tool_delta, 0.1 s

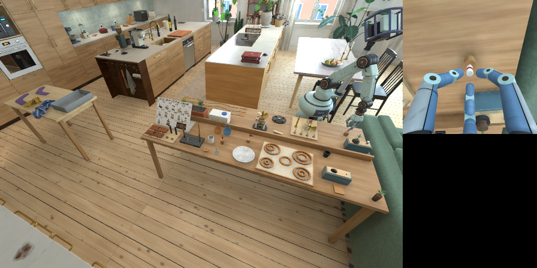R 1352 1133 1304, 0 100 0, 50 0 -86, 28, tips 0 -22 147, 19 11 147, -18 11 147. Base. Camera 1236, -3 66 75, 100 5 0

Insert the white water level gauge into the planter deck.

R500500516500500500493t500505500i496497500m504497500 B500500500
